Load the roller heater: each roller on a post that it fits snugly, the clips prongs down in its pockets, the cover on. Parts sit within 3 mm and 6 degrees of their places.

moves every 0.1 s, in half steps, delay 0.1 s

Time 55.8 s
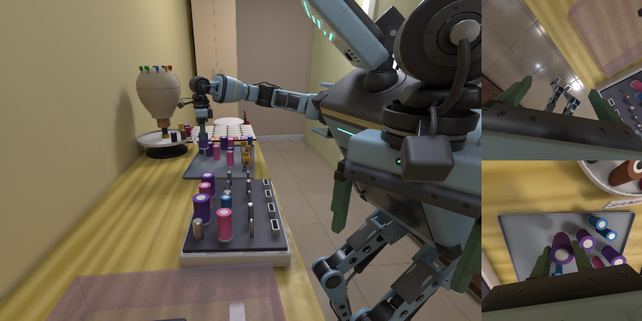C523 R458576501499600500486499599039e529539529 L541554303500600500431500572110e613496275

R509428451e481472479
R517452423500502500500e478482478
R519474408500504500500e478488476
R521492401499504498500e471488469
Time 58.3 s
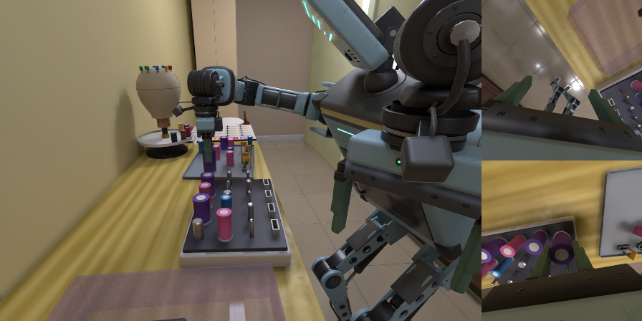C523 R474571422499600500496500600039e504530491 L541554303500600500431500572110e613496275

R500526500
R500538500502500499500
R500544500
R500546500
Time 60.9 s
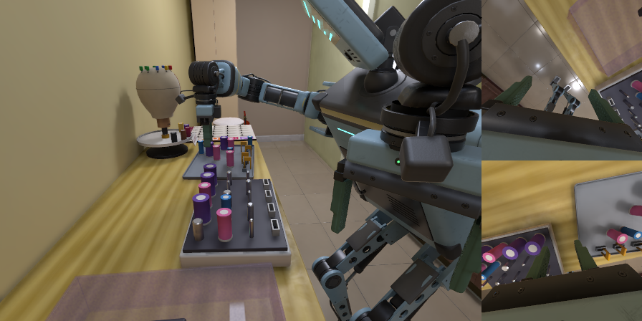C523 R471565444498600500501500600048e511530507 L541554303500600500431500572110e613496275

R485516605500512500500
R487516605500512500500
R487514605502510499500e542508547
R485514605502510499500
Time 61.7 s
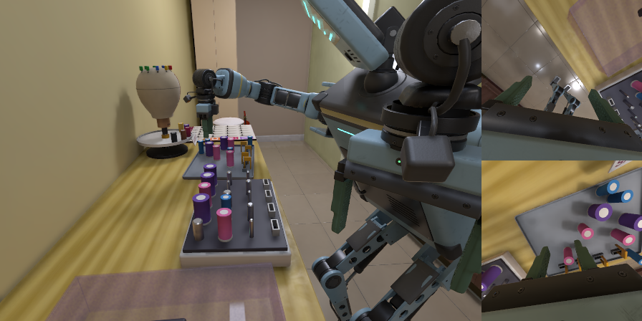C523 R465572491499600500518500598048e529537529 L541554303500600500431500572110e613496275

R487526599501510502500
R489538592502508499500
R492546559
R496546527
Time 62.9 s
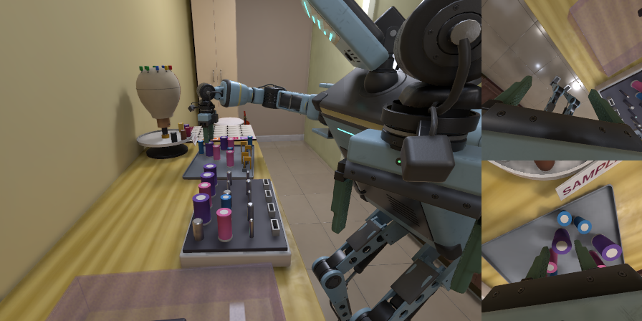C523 R462587517499600501525499597048e536542535 L541554303500600500431500572110e613496275

R502534499
R502526499e503500503
R500516500e503496501
R500506500
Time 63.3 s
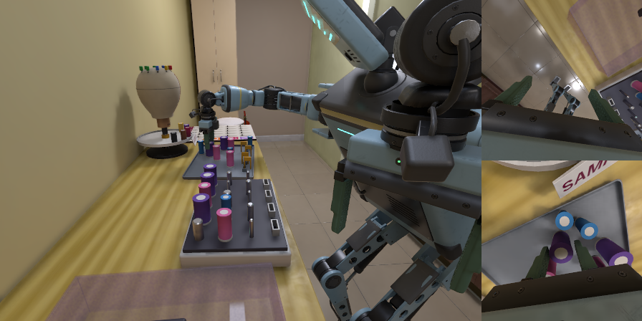C523 R462594517499600501525499597048e537543536 L541554303500600500431500572110e613496275

hold
hold
R500500500500500500488
hold
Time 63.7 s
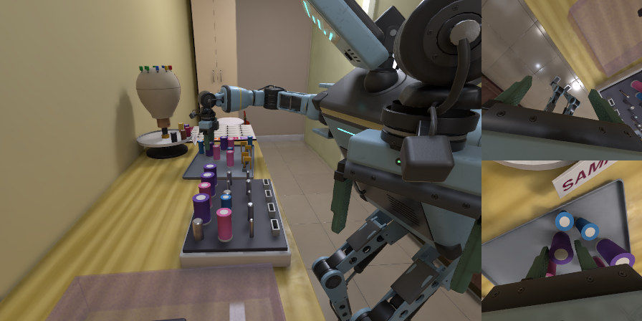C523 R462594517499600501525499597047e537543536 L541554303500600500431500572110e613496275

hold
hold
R500486500
R500460500
R499432498
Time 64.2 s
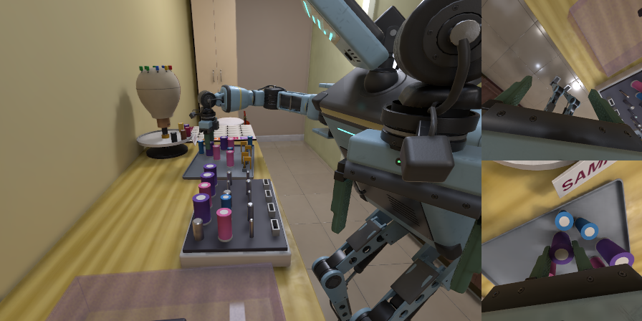C523 R462593517499600501525499597039e537543536 L541554303500600500431500572110e613496275

R499408498
R501396491
R505396475
R511416448500498500500
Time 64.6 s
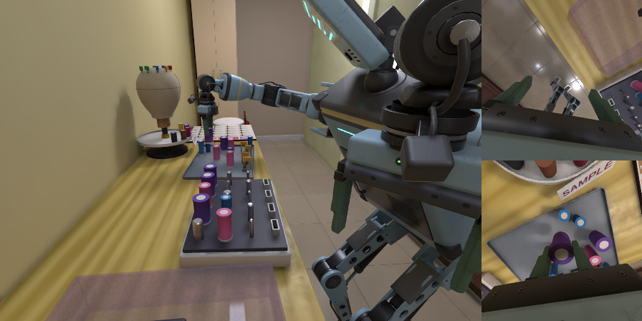C523 R462574516499600501525500597039e535539534 L541554303500600500431500572110e613496275

R516448419500494500500e482480485
R521476401499492498500e482484485
R523492394499492498500e479486481
R523500394500492500500
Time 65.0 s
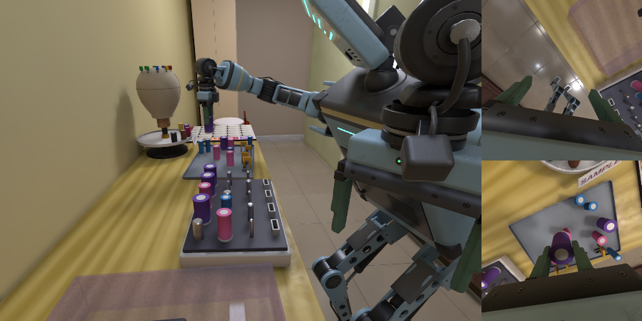C523 R466561500499600501522500598039e531534531 L541554303500600500431500572110e613496275

R522500392500492500500
R524500392497492499500
R524502392497492499500
R522500392500492500500
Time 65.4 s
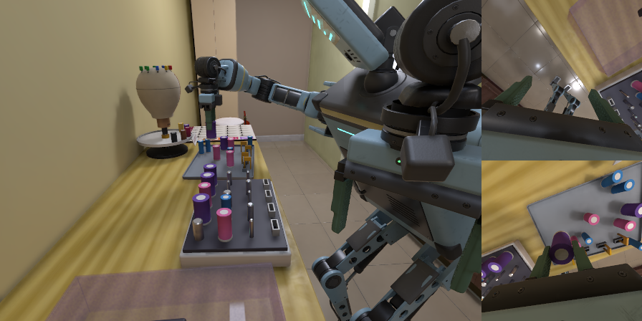C523 R471561476499600501516499599039e525533525 L541554303500600500431500572110e613496275

R523500394500492500500e461480451
R523500394500492500500
R522500392498492501500
R522502392499492498500
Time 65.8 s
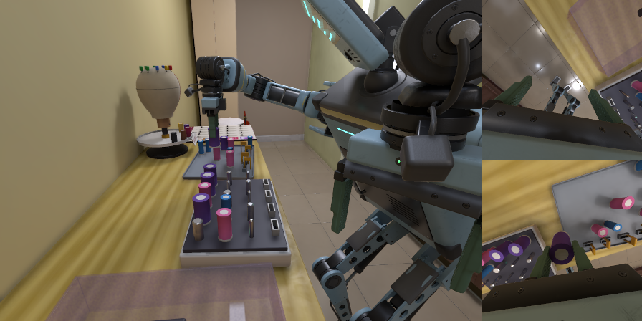C523 R476561452498600501509499600039e516529514 L541554303500600500431500572110e613496275

R522500392499492498500
R523498394498492501500e468482426
R523500394498492501500
R523500394500492500500
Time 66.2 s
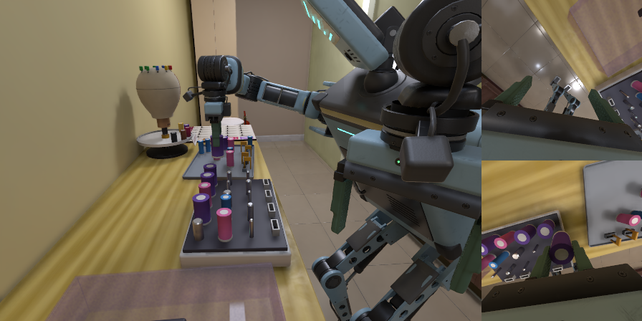C523 R481562428499600501503499600039e507526497 L541554303500600500431500572110e613496275

R522500392500492500500
R522504392500494500500
R523508394498494501500
R519520414498496501500e494498428
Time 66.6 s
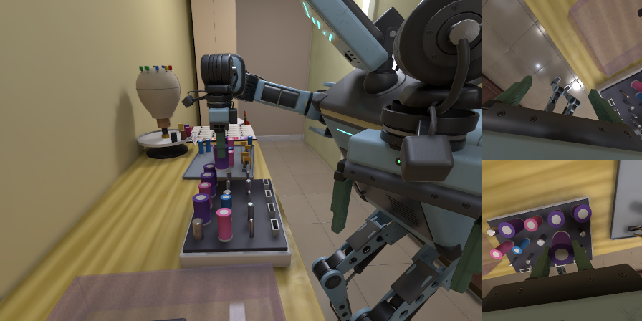C523 R486562404499600501498499600039e501524477 L541554303500600500431500572110e613497275

R511536448
R505536477
R502522493
hold
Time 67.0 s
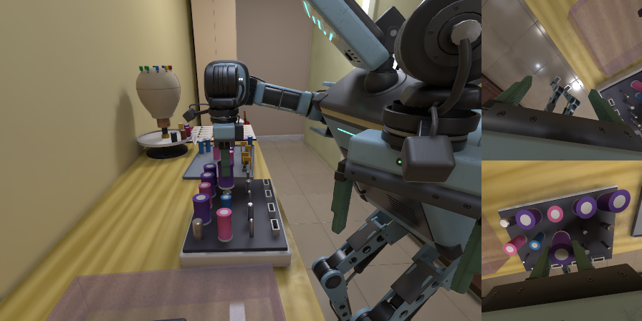C523 R489568391499600501496499600039e500526465 L541554303500600500431500572110e613496275

R500502500
hold
hold
hold
R500504500
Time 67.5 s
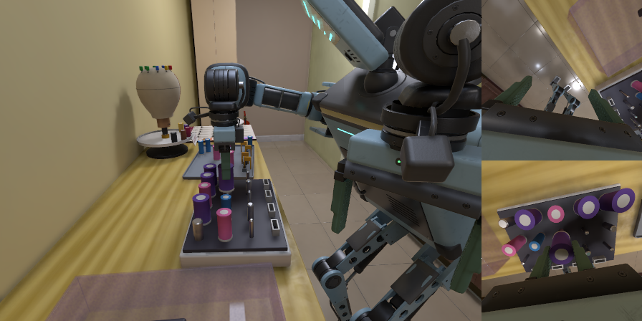C523 R489569390499600500496500600039e500526465 L541554303500600500431500572110e613496275

R502512499
R502516499
R500518500
R500526500
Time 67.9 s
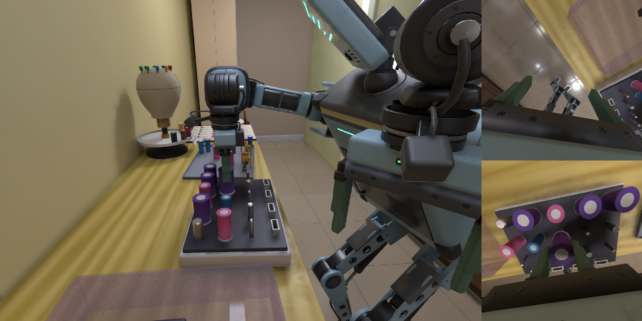C523 R489572390499600500496500600039e500527465 L541554303500600500431500572110e613496275

R500536500
R500544500
R500548500500500500500
R500546500
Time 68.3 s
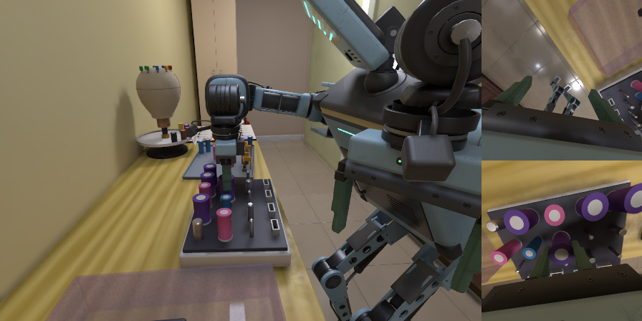C523 R489578390498600500496500600039e499531466 L541554303500600500431500572110e613496275

R499540498
R500528500
R500518500
hold
hold
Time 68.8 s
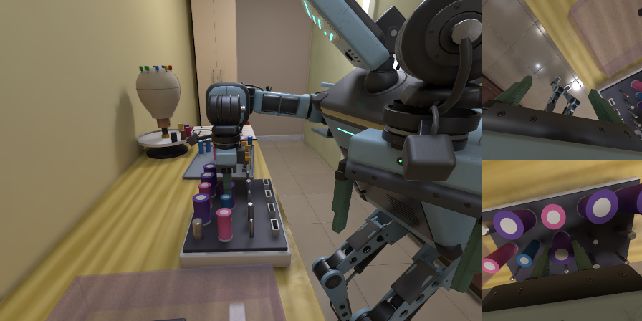C523 R489583390498600501496499600039e499534466 L541554303500600500431500572110e613496275

R500512500
R500506500499500498510
R500504500499500498509
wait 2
R500496500
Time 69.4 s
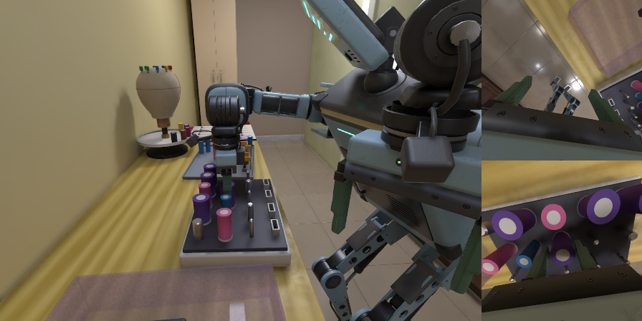C523 R489583390499600501496499600048e499534466 L541554303500600500431500572110e613496275

R500476500
R498450501
R499426503
R498414513500500500493e509450503
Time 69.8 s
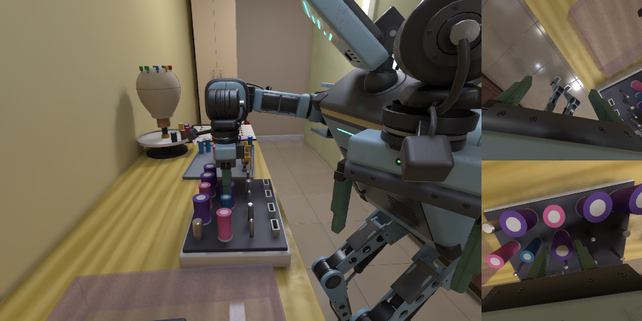C523 R489578390499600500496500600048e499531466 L541554303500600500431500572110e613496275

R492438547
R486472582
R484500602
R485510604
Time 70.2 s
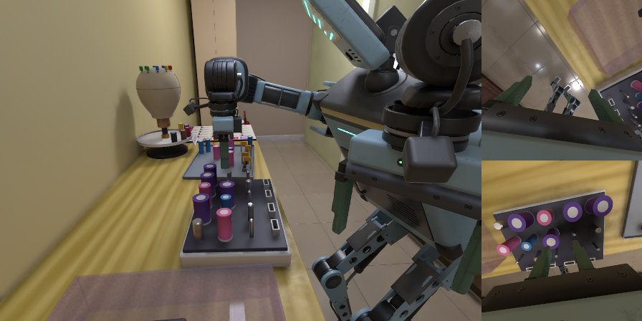C523 R487565400499600500496500600041e501525475 L541554302500600500431500572110e613496275

R484512602
R484510602e529510590
R484512602
R484512602
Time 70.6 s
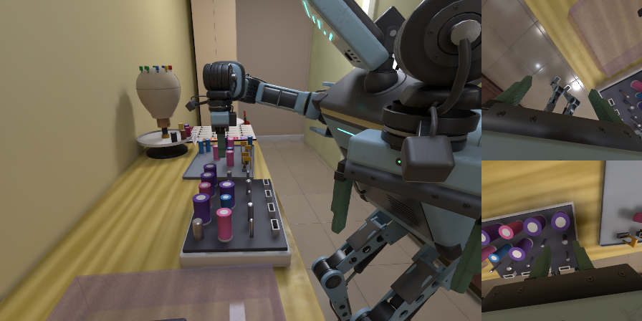C523 R484567423499600500496500600041e506528495 L541554303500600500431500572110e613497275

R484510602
R484512602
R484512602e547512569
R484512602
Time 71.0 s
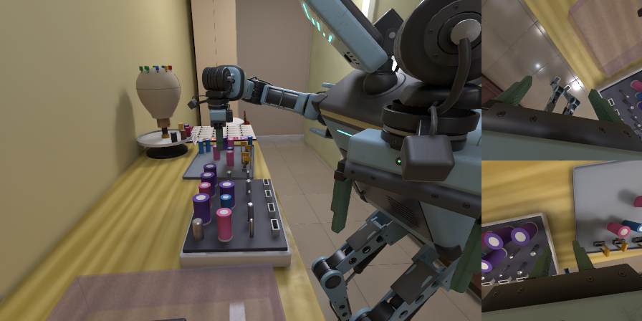C523 R480570446499600500496500600041e514533513 L541554303500600500431500572110e613497275

R484512600
R482512602
R482510602
R484512602
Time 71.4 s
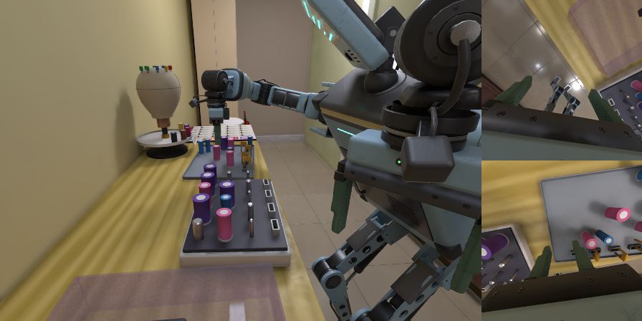C523 R477572469499600500496500600041e525536526 L541554303500600500431500572110e613496275

R484512602
R484514600
R484524595
R487538584
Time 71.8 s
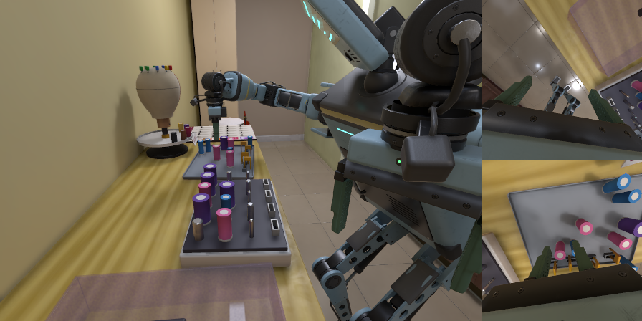C523 R473575492499600500496500600041e535540534 L541554303500600500431500572110e613496275

R492544553
R495542525
R498528507
R500512500
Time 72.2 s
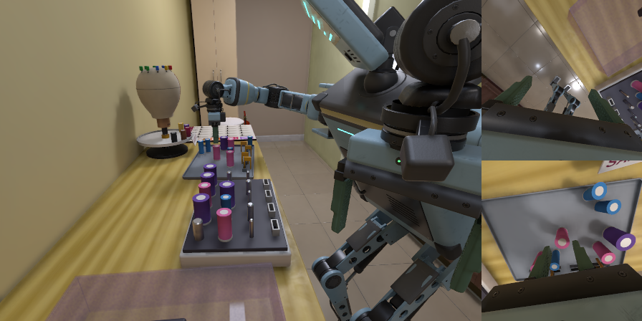C523 R471584504499600500496500600041e540542537 L541554303500600500431500572110e613496275

R500504500
hold
hold
hold
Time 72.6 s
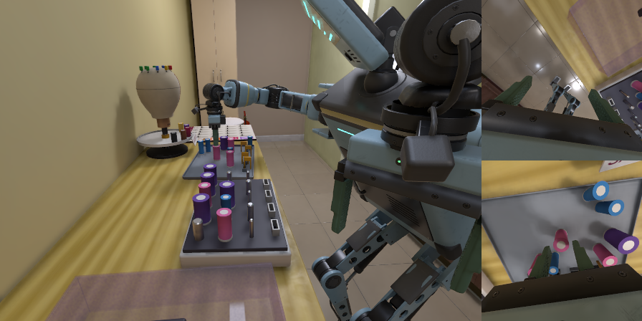C523 R471586505499600501496499600041e540543537 L541554303500600500431500572110e613496275

R500512500
R500526500
R500534500e501500502
R498534501e501498502
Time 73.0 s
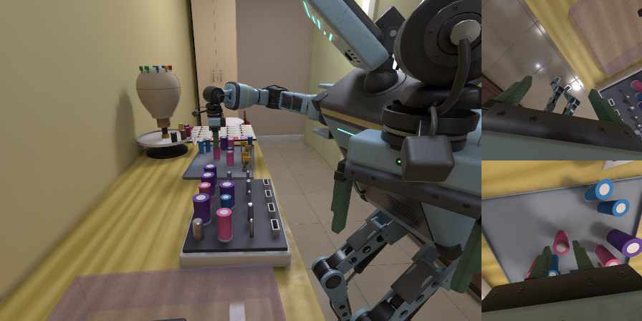C523 R471589505499600501496499600041e540543537 L541554303500600500431500572110e613496275

R497524499
R500514500
R500506500
hold
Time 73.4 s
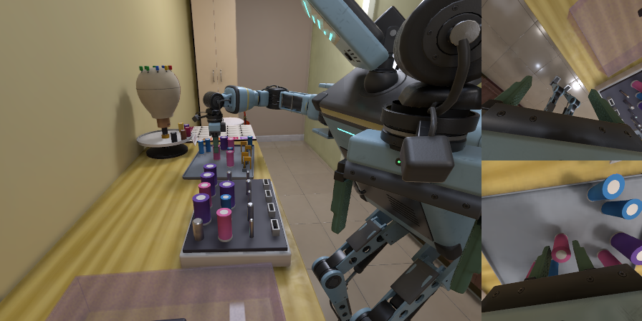C523 R471594505499600501496499600041e541543538 L541554303500600500431500572110e613496275

hold
R500500500500500500487
hold
hold
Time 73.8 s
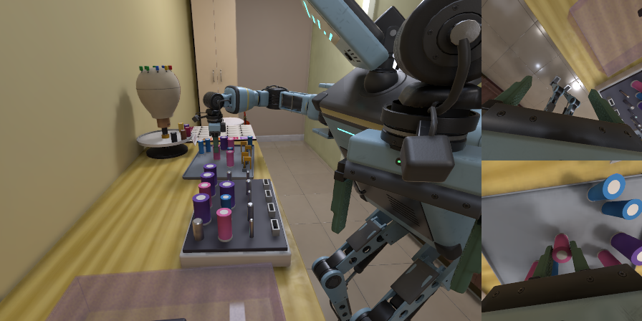C523 R471594505499600501496499600032e541543538 L541554303500600500431500572110e613496275

hold
R500496500500500500496
R500476500
R500452500
R500424500
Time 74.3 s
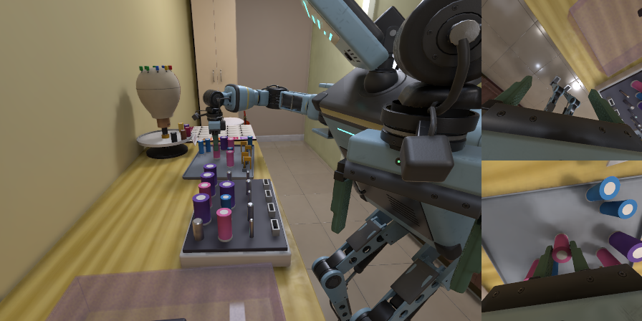C523 R471591505499600501496499600031e541543538 L541554303500600500431500572110e613496275

R501404497
R502398487
R506406473
R512430446
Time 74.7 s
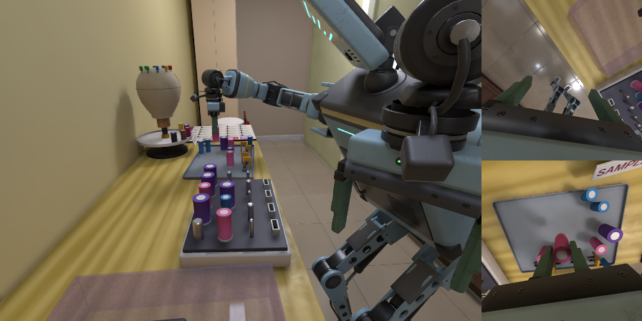C523 R471570503499600500496500600031e538539536 L541554303500600500431500572110e613496275

R518456419e472478478
R520480403e469478474
R520494399
R522500398
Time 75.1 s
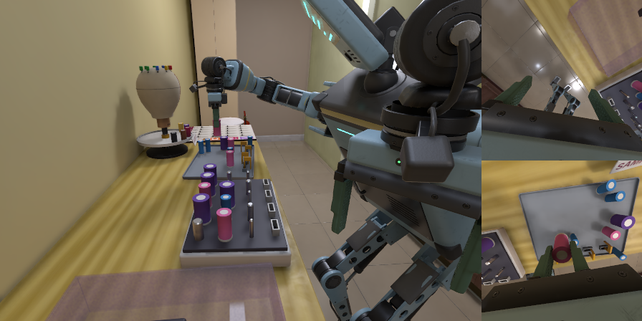C523 R475561484499600501496499600031e532535531 L541554303500600500431500572110e613496275

R522502398
R522502398
R522500398e457480451
R522500398
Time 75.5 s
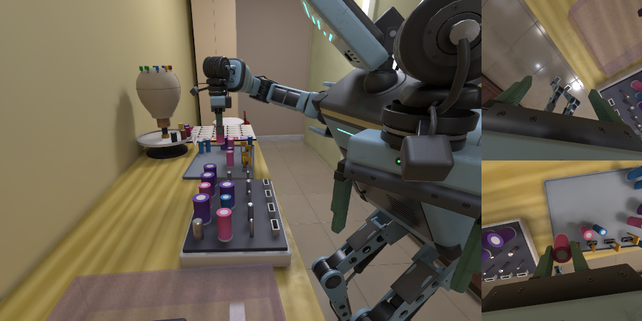C523 R480562462499600501496499600031e523533523 L541554303500600500431500572110e613496275

R522500398
R522500398
R522502398
R521508401e463488430
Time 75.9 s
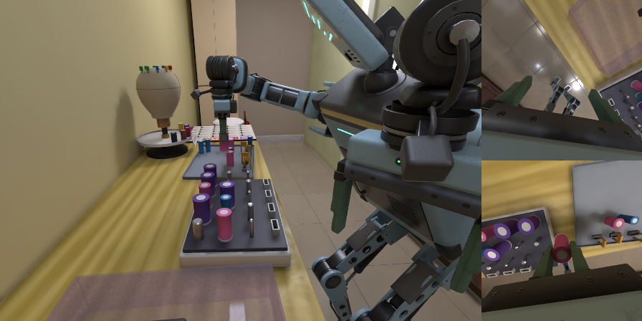C523 R485561439499600501496499600031e513529509 L541554303500600500431500572110e613496275

R519516408e470486434
R513528437e479500454
R507536470
R503528491
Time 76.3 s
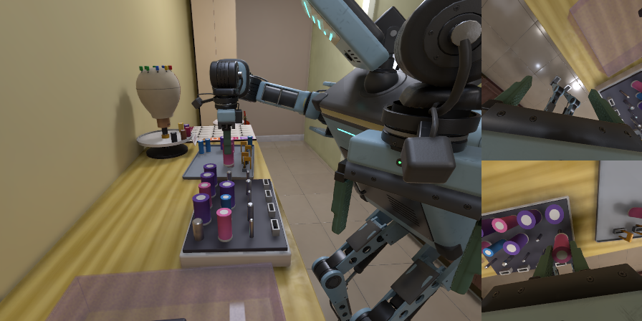C523 R488566422499600501496499600031e506527495 L541554302500600500431500572110e613496275

R500514500
hold
hold
hold
R498506501
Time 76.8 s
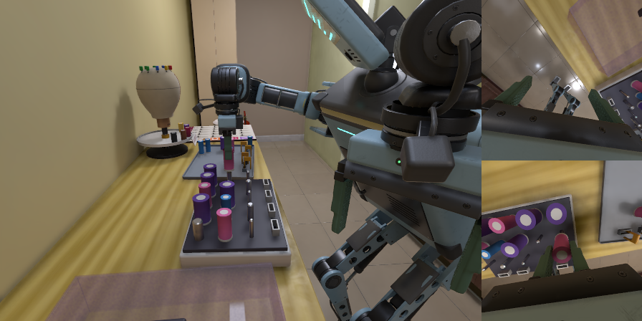C523 R489569421499600500496500600031e505529495 L541554303500600500431500572110e613496275

R498512501
R500518500
R500520500
R500526500
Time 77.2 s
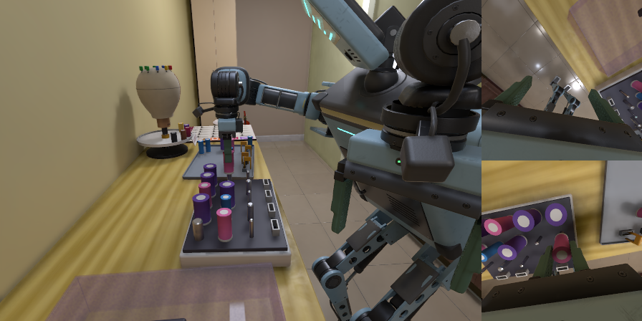C523 R488572421499600501496499600031e505530495 L541554303500600500431500572110e613496275

R500534500
R500542500
R499542498
R500540500
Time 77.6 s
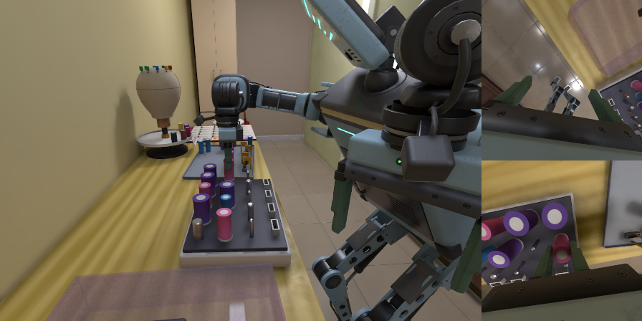C523 R488579422499600501496499600031e505533496 L541554303500600500431500572110e613496275

R500536500
R500524500
hold
hold
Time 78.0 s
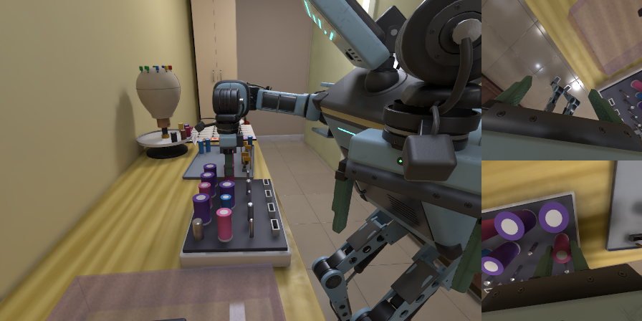C523 R488583421498600500496500600031e505536496 L541554303500600500431500572110e613496275

R500512500
R498506501500500500510
R500506500500500500509
R500502500
hold
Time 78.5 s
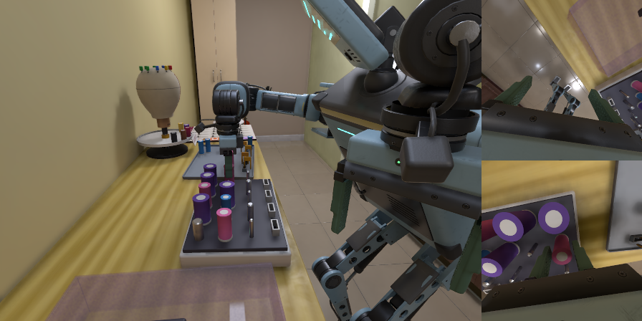C523 R488583421498600501496499600040e505536496 L541554303500600500431500572110e613496275

R500494500
R498476501e501482502
R498454501e503470495
R500428500
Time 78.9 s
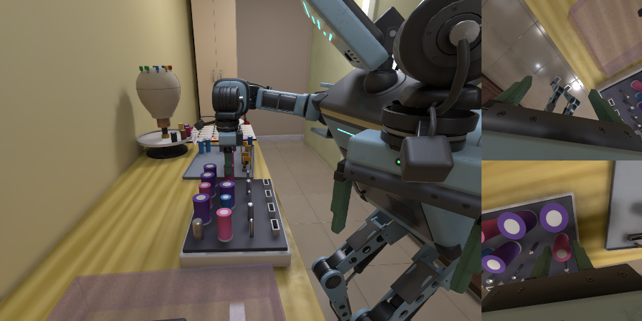C523 R488580422498600500496499600040e505535496 L541554303500600500431500572110e613496275

R502414506500500500494
R500436540500506500500
R497470575500512500500
R496496594499522498500e539504576
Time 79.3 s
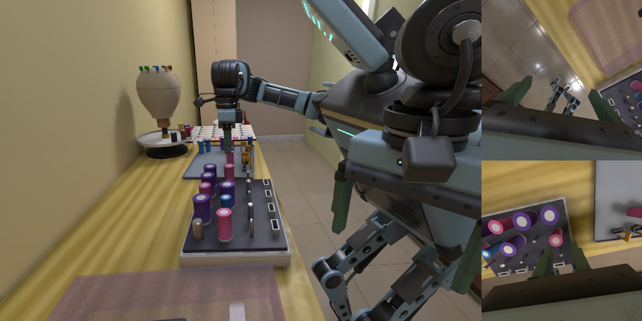C523 R488565427498600500499500600034e507528498 L541554302500600500431500572110e613497275

R498512599499530498500
R498518599500534500500
R496520600500536500500
R496518600500534500500
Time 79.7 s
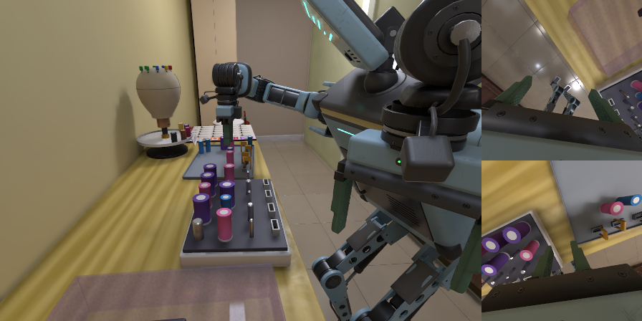C523 R488567449499600500522500598034e517531516 L541554303500600500431500572110e613496275

R496518600502534499500
R498518597502534499500
R498518597500534500500
R498518599500534500500
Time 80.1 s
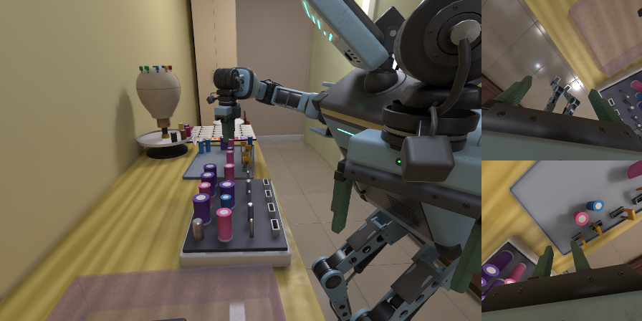C523 R487571471499600500547500588034e530536530 L541554303500600500431500572110e613496275

R498522597500532500500
R495534590500528500500
R496544579502522499500
R499546549502512499500
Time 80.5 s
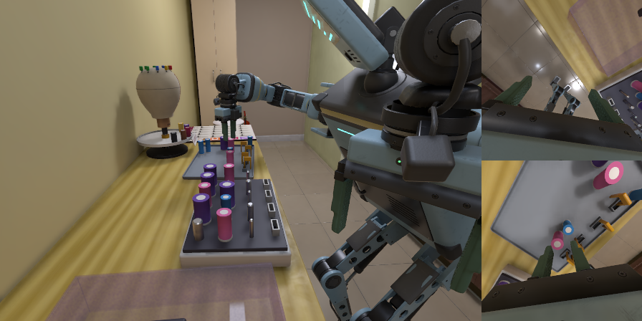C523 R486578492499600500566501575034e543541539 L541554303500600500431500572110e613496275

R500542521
R499526504
R500512500
R499504498
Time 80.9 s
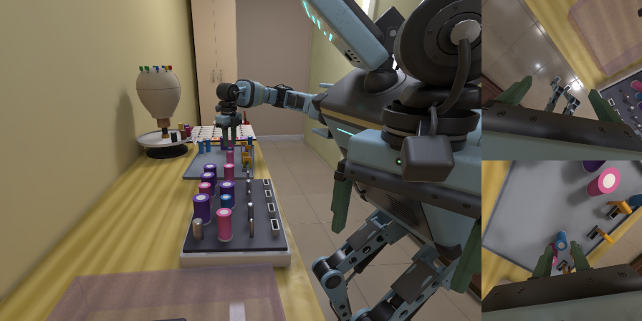C523 R486585497499600501568500573034e548543541 L541554303500600500431500572110e613496275

hold
hold
hold
R500512500500502500500
R500526500
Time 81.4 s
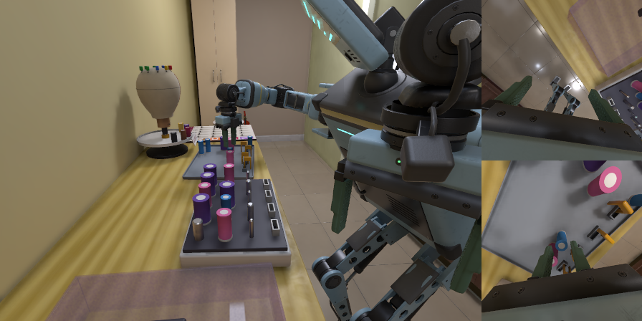C523 R486586497499600501569500573034e548543541 L541554303500600500431500572110e613496275

R499534498
R499534498
R500524500
R502514499
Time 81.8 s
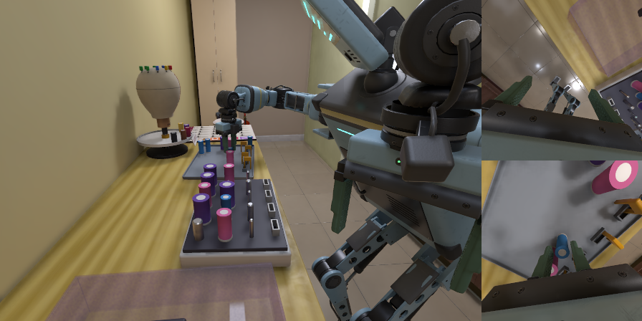C523 R486593497500600501569500572034e548544541 L541554303500600500431500572110e613496275

hold
R500502500
R500500500500500500486
hold
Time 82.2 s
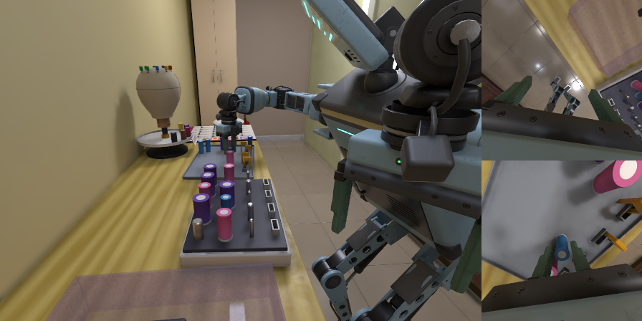C523 R486594496499600501569500572034e549544542 L541554303500600500431500572110e613496275

R500500500
hold
R500496500
R500474500
R500448500
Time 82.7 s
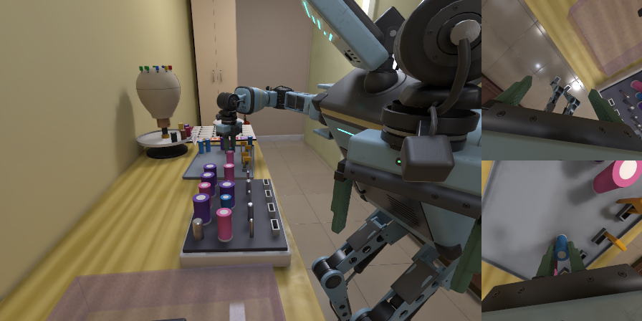C523 R486594497499600501569500572024e549544542 L541554303500600500431500572110e613496275

R500420500
R499400498e485480492
R500396485500498500500e475474487 Le501494502
R500408466500494500500e464474480
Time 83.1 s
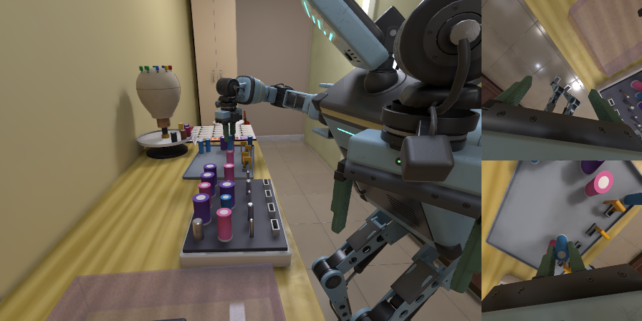C523 R486577496499600501569500572024e547541541 L541554303500600500431500572110e613496275

R503434436500484500500e451478472
R502464409500476500500e442476462
R502486394500472500500e440478458
R503496392499470498500e439480452
